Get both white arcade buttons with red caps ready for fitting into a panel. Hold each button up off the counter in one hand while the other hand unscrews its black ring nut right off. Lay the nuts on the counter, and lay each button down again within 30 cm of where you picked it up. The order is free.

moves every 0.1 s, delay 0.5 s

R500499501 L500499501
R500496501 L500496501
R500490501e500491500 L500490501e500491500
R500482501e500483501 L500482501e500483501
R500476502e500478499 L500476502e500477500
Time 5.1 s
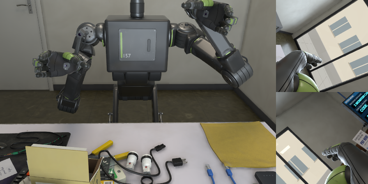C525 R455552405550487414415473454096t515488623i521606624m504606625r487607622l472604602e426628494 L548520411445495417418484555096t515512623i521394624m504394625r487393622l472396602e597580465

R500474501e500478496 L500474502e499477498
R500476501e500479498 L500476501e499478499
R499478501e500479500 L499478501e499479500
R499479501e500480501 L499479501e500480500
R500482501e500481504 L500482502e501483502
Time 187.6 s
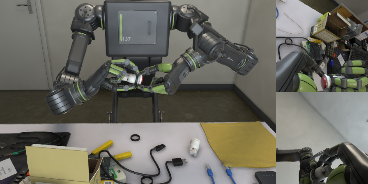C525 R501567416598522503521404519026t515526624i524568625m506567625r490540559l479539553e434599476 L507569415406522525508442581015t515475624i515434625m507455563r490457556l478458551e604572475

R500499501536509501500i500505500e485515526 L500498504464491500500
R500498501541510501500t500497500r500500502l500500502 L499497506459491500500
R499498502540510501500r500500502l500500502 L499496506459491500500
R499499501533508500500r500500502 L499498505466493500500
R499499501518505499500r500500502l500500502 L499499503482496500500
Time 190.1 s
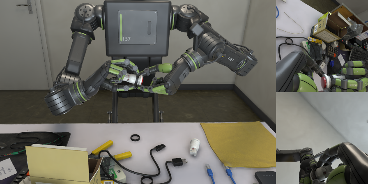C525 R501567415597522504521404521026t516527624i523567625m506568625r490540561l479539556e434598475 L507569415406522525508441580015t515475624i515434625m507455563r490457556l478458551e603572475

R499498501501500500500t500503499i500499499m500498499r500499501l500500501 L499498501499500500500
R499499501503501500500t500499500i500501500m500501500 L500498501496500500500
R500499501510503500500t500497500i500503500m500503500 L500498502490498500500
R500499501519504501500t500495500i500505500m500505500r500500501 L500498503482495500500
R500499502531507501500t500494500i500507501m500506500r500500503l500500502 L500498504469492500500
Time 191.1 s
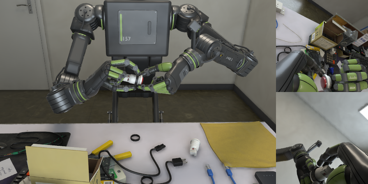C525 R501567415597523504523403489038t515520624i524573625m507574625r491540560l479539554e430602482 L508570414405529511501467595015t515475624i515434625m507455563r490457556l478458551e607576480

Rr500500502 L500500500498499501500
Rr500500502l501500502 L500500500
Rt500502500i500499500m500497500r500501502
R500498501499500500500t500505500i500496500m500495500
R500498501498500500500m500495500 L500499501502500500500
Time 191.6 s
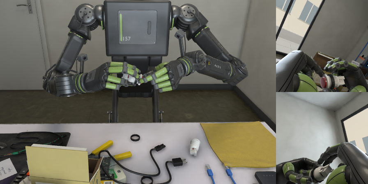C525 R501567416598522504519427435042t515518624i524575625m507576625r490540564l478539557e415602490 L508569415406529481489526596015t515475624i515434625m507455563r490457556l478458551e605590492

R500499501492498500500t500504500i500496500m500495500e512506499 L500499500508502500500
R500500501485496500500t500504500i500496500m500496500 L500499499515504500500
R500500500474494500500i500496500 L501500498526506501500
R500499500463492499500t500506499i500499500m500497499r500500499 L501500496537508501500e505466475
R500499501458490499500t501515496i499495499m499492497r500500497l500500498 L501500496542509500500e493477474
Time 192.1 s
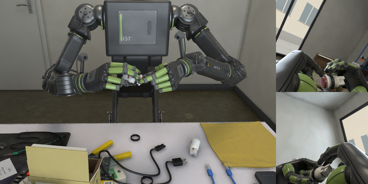C525 R501567416598522503519426436034t515522624i524572625m507571625r490540566l479539559e416602490 L508569415406528481488525596015t515475624i515434625m507455563r490457556l478458551e604590492

R500499501457490499500t502522493i499492497m499489495 L500500497542510500500e485484474
R499499501463491499500t502519495i499492498r500500497l501500497 L499500499536509500500
R499498502479495499500t501519495i499491498m500488496r500500497 L499499501520506500500
Rr500500497l501500498 L500499502506502500500
Rt500515496i499494499m500491497r500500497l500500498
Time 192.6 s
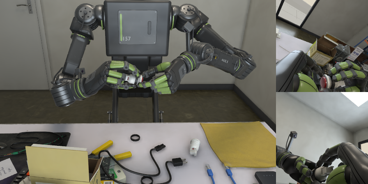C525 R501567415597523503523404486027t515525624i523568625m506568626r490540565l479539559e430603482 L508570414404528509500471596015t515475624i515434625m507455563r490457556l478458551e606577481

Rt500511497i500496499m500493498r500500497l500500498 L500499502500500499500
Rt499510498i500497499m500494498l500500498
Rt499509498r500501498l500501498
Rt499508498l500501498
Ri499498500m500495499
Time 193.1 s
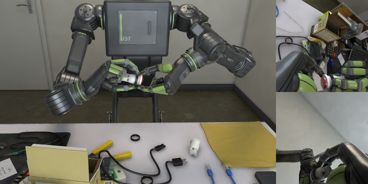C525 R501567415598522503521405521026t516526624i523567625m506567625r490540560l479540555e434598475 L508569415406521526509440580015t515475624i515434625m507455563r490457556l478458551e602574475

Rt500504499i500499500m500498499l500499500 L500499501499500500500
R499499501501500500500t500499500i500501500m500501500r500499501l500499501 L500499501498500500500
R500499501506501500500t500497500i500502500m500502500 L500498502494499500500
R500499501511503500500t500496500i500504500m500504500 L500498502489497500500
R500499501520505501500t500494500i500506500m500507499r500500502l500500502 L500498503479495500500
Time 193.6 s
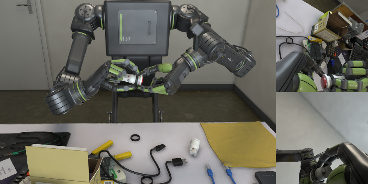C525 R501567415597522503521405521027t515525624i524567625m506568626r491541558l479541552e434598475 L508570415406522526508440580015t515475624i515434625m507455563r490457556l478458551e602573475

R500498502532507501500t500496500m500505499l500500503 L500498503469493500500
R499498502538509501500r499501504 L499498504463491500500
R499499501538509501500r499500504 L499497506461491500500
R499498501536509501500r500500504l500500502 L499497506463492500500
R500498501532508500500r500500502 L499498504468493500500
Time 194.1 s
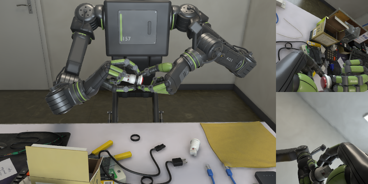C525 R501567415597522504522403503037t515520624i524572625m506573625r491540559l478540553e432601479 L508570414405526517504456590015t515475624i515434625m507455563r490457556l478458551e605576478

R500499501520505499500r500500502 L499499502479495500500
R499499501508502500500l501500502 L500500501492497500500
L500500500498499500500
hold
R501499501l500500501 L500499501
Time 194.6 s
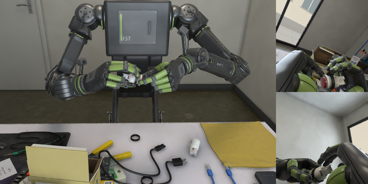C525 R501567416597523504520425437041t515518624i524575625m506576625r490540564l478539557e415601489 L508569415406529483490523597015t515475624i515434625m507455563r490457556l478458551e604590492

hold
hold
R501499501
hold
hold
R500498501499500500500t500502500i500499500m500498500 L500499501501500501500
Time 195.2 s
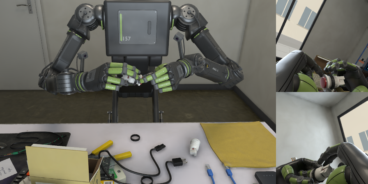C525 R501567416597522504519429432041t515518624i524575625m506576625r490540566l478539559e412600489 L508569415406527479487530595015t515475624i515434625m507455563r490457556l478458551e602593494

R500498501497499500500t500505500i500496500m500496500 L500499501503500501500
R500499501493498500500 L500499500507501501500
R500499500487497499500t500504500i500496500m500496500 L500498500513503500500
R499500500475495499500t500503500i500496500m500496500 L500499498525506500500
R500500501465492499500t500499500m500496500 L501500497535508500500
R500500500461491499500t500506499m500498500e534499478 L501501497539509500500
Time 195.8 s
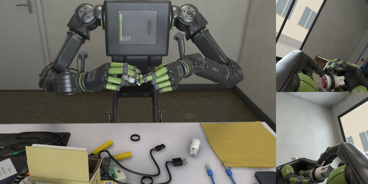C525 R501567416597522503519429433040t515519624i524574625m506574625r490540566l478539559e413600489 L508569415406527479487528595015t515475624i515434625m507455563r490457556l478458551e602593494

R500499501460491499500t501515497i499494499m500495498r500500498l501500498 L501500497540509500500
R499499501464491499500t502524493i499490497m500491496r500500497 L500499498536509501500
R499498501470493499500t502523493i499490497m500489496r500500497l501500497 L499499500530507501500
R499498502482496500500i498489497m499488496r500500497 L499499501517504500500
R499498502t501521494r500500497l500500498
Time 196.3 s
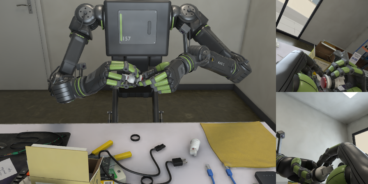C525 R501567415597522504522407471030t515523624i524568625m506568625r490540566l478539560e428603483 L507569415404530501496485599015t515475624i515434625m507455563r490457556l478458551e606579483

Rt501519495i499490498m500490497r500500497l500500498
R500499501500500500500t501518495i499491498m500491497r500500497l500500498
Rt500516496i499493499m500493498r500501497l500501498
Rt500511498i499495499m500495499r500500498
R500499501501500500500t500504499i500498499m500498499r500500501l500500501
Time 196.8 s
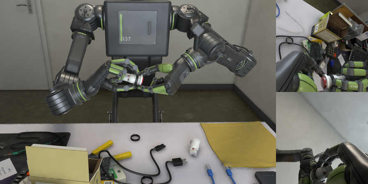C525 R501567415597522503521405524025t516526624i523567625m506568625r490540562l479539556e433598474 L508569414406520526508438578015t515475624i515434625m507455563r490457556l478458551e603573475

R499499501503501500500t500499500i500501500m500501500 L499499502498500500500
R499499502508502500500t500497500i500503500m500503500 L499499502492499500500
R500499501514503501500t500495500i500505500m500505500 L500498502485497499500
R500499501526506501500t500494500i500507500m500506500r500500502l500500502 L500498503474493499500
R500498501537509501500i500505500m500504500r500501503l500500503e484515527 L500498504463491500500
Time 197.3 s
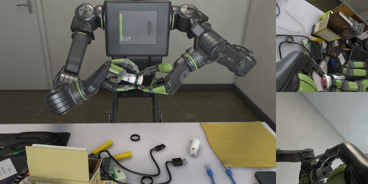C525 R501567415597522503521405523027t516526624i523567625m506568625r490540558l478540553e433598474 L508569414406521526508439579015t515475624i515434625m507455563r490457556l478458551e603573475

R500498502542510501500t500498500r500500504 L499497506458491500500
R499498502542510501500r500501503 L500497506458491500500
R499499501538509500500r500500502l500500502 L499499505462491500500
R499498500531508500500r500500502 L499499504468492500500
R499499501518505500500 L499500502481495500500
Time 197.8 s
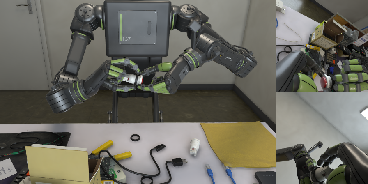C525 R501567415597523504523403491040t515519624i524574625m506575625r490540561l478540556e428603483 L508570414405528511501466594015t515475624i515434625m507455563r490457556l478458551e607578482

R500498501506502500500l501499501 L500500501493498500500
R501499501
hold
hold
hold
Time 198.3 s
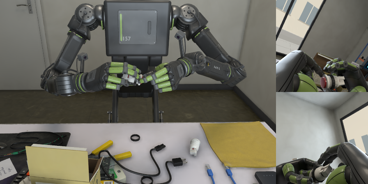C525 R501567415597522503518432429042t515518624i524575625m506575625r490540565l478540559e410598489 L508569415406526477486533593015t515475624i515434625m507455563r490457556l478458551e602594495

R500499501499500500500t500505500i500495500m500495500 L499499501501500500500
R500499500497499500500 L499499500503501500500
R500499500492498500500t500505500i500495500m500495500 L500499500508502500500
R500500501485496500500t500505500i500496500m500495500e524514500 L501499500515503500500
R500500501473494499500t500504500i500497500 L500499499527506501500
R500500501463491499500t500505499m500498499l500500499 L500500497538509501500
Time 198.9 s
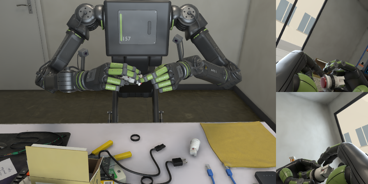C525 R501567416597522503518434427041t515518624i524575625m506575625r490540566l479539560e409598489 L508569415406526476486535592015t515475624i515434625m507455563r490457556l478458551e602595495

R500500501457490499500t501514496i499495498m500495497r500500497l500500498 L501500496543510500500
R500499501457490498500t501521494i499491497m500491496l501500497 L501500496543510500500
R500498501461491498500t501517495i499492498r500500497 L500500498539509500500
R499498502467492499500t502519495i499490498m500489497r500500497l501501497e516483474 L500500499532508500500
R499498502480495500500i499491498 L500500501519505500500
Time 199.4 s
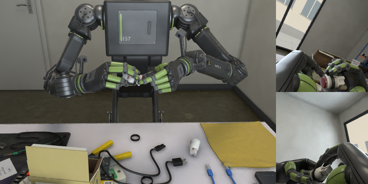C525 R501567415597522503521414453029t516524625i524568625m506568626r490540566l479539560e423604487 L507569415405529492492503600015t515475624i515434625m507455563r490457556l478458551e607582486

Rt502518495m500490497r500500497l500500498
Rt501516496i499493498m500493497r499500497l500500498 Lt503476493
Rt500513497i499495499m500494498l500500498
R499499501t500511497m500495498r500501498l500501498
Rt500510498i499496499r500501498 L499499500
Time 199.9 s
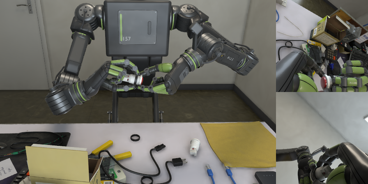C525 R501567415598522503520405523026t515526624i524566625m506567625r491540561l479540555e434597474 L507570414406520526508438578015t515475624i515434625m507455563r490457556l478458551e603571474

Rt500509498m500496498l500501499
R498499501t500508498i499497499r500501499l500501499
hold
Rt500509498i499496499r500501499
Rt501512497i499495499m499494498r499501499
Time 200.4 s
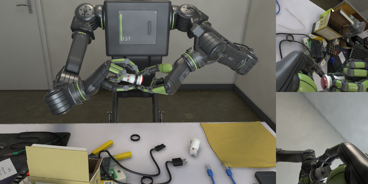C525 R501567415597522504521406526026t516525624i524567625m507567625r490540558l479540552e434597474 L507570415406520527509437577015t515475624i515434625m507455563r490457556l478458551e603571474

Rt501514497i499494499m499493498r499502499
Rt500507499i500497499m500497499r500501500
R499499501501500500500t500499500i500500499m501500500r501499500 L501499501499500500500
R499499501505501500500t500497500i500502500m501502500 L501499501495499499500
R499499501511503500500t500496500i500504500m500504500r500499500 L500498502489497499500
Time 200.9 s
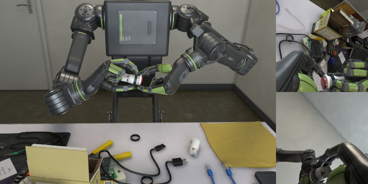C525 R500567415597522504521406526027t516525624i523567625m506568625r490542556l478541551e434597474 L507570415406520527509437577015t515475624i515434625m507455563r490457556l478458551e603571474

R500499501521505501500t500494500i500507501m500507500r500499502l500499501 L500498503479495500500
R500499501534508502500t500496500r500499503l501497503 L500498504466492500500
R500498502542510501500m500503500r500499507l500498505e478515529 L500497505457490499500
R500498502544510501500 L499496507456490500500
R499498501542510501500l500500502 L498497506458491500500
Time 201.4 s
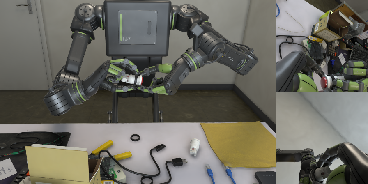C525 R500567415598522504521404517032t516522624i523569625m507570625r491542556l478541551e433599476 L507570414406523523507443582015t515475624i515434625m507455563r490457556l478458551e604572476

R499498500537510500500r499500502l501500502 L498499505462492500500
R500498501528507500500r499500502 L499500503471493500500
R500499501514503500500r500500502l500500502 L500500502486496500500
Rl500500502 L500500500
Rr500500501
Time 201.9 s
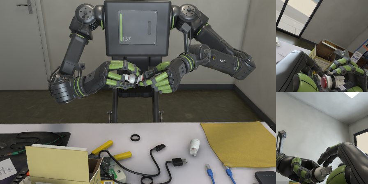C525 R501567415597523504521420444041t515518624i524575626m506575625r491540563l478539556e418602488 L508569415405530487490514599015t515475624i515434625m507455563r490457556l478458551e607585489

L500500501500500501500
L500499501
hold
hold
hold
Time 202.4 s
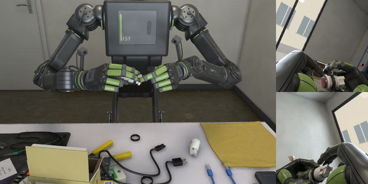C525 R500567415597522504517437424041t515518624i524575626m506575625r490540566l479539559e408597489 L507569415407525474485539591015t515475624i515434625m507455563r490457556l478458551e602595496

R501498501
hold
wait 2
R500499502499500500500t500505500i500494500m500495500 L500499501501501499500
R500499502497500500500 L500499501503502499500
R501499501492498500500t500505500i500494500m500495500 L501499500508503500500
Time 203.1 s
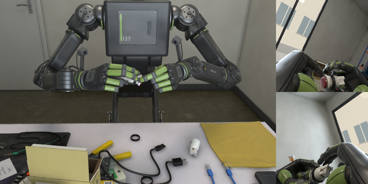C525 R501567415597522504517437424042t515518624i524575626m506575625r490540566l479539559e408597489 L507569415407525474485539591015t515475624i515434625m507455563r490457556l478458551e602595496

R501500501484496499500t500504500m500496500 L501499499515504500500
R500500501473494499500t500504500i500498500m500497500 L500499498526506500500
R499500500465492499500t500505499i500497499m500498499r500500499 L500499497536508500500
R500500500460491499500t501514497i499493498m500494498r500500497l500501498 L501500496541509500500e507459472
R500499501458490499500t501519494i499490497m499491496l501500497 L501500497542509500500e493476475
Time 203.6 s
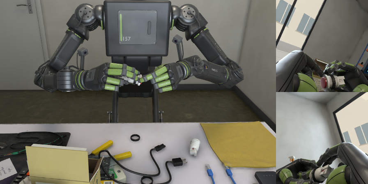C525 R501567416597523504518432429032t515522624i524569626m506570625r490540566l479539559e410598489 L507569415406526478487533593015t515475624i515434625m507455563r490457556l478458551e604592494

R499499501458490499500t501516496i499492498m499492497r500500497l501500497 L500500498541510501500
R498498501460491499500t501516496i499491498m500491497r500500497l501501498 L499500499539510501500
R498498502468493499500t501515496r500500497l501500498 L499500500531508500500
R499498502484496500500t501514497i499492498m500492498r500500497l500500498 L499499501516504500500
R500499502496498500500t500512497i499493498m500494498l500500498 L500499502
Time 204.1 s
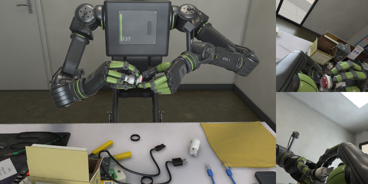C525 R501567415597523503523403488026t515526624i523566625m506568625r490540564l479539558e428602482 L508570414405528510501469595015t515475624i515434625m507455563r490457556l478458551e608574480

Rt500510498i499494499r500501497l500500498
Rt499509498i500495499m500496499l500501498 L500498501500500500500
R499499500t500505499i500497499m500497499r500500499l500500499
R499499500501501501500t500501500i500499500m500499500r500499501l500500501 L500499500499500500500
R499499501504501501500t500498500i500502500m500501500 L500499501495499500500
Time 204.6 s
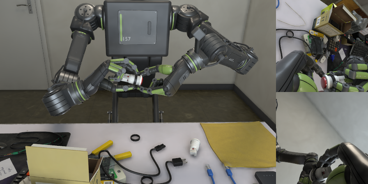C525 R500567415598522504519408533026t516525624i523566625m506568625r490540560l479540554e434596472 L507570414406517531511431572015t515475624i515434625m507455563r490457556l478458551e602570473

R499499502510502500500t500497500i500504500m500504500r500500501 L500498502489498500500
R500499501521505500500t500494500i500508500m500507500r500500502l500500501e496513516 L500498503479495499500
R500499501535509501500l501499502 L500498504465491499500
R500498502545511502500t499497500r500500502l501498503 L500497505455490499500
R500498502546511501500r500500502e472511529 L499496507454491500500e503535529
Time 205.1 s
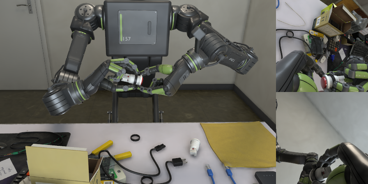C525 R500567415597523504520407530029t516524625i524567626m507569626r490540559l478540553e433596473 L507570414406518530511434574015t515475624i515434625m507455563r490457556l478458551e603570473

R499498501543510500500r500500502l500500502 L499496506456491500500e490548531
R499499500539509500500r500500502l500500502 L499499504460490500500e482549531
R500498501535508501500r500500502e448470501 L499500504465491500500e478544530
R500498501523506500500r500500502 L499500503477494500500
R499499501509503500500l500501501
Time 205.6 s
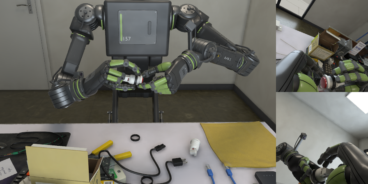C525 R501567416597523504523410464042t515518624i524575626m507576626r491540562l479538556e423603486 L508569415405531499497493600015t515475624i515434625m507455563r490457556l478458551e608579485

Rr500500502
Rr499501501l500501501 L501500500500500501500
hold
R500498501
hold
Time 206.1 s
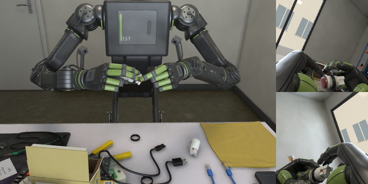C525 R500567416597522504516440422042t515518624i524575626m507576626r491539565l479538558e405594488 L507569415407525473486543589015t515475624i515434625m507455563r490457556l478458551e600597497

hold
R500499501499500500500t500505500i500494500m500494500e499499499 L500499500501501500500
R500499501497499500500e501500499 L500499500503501500500
R500499501492498500500t500505500i500494500m500494500e509507500 L500499500508502500500
R500499501484497500500t500505500i500496500m500495500 L500499500516504500500
R500500501471494499500t500501499i500498499m500498499 L501499498528507501500
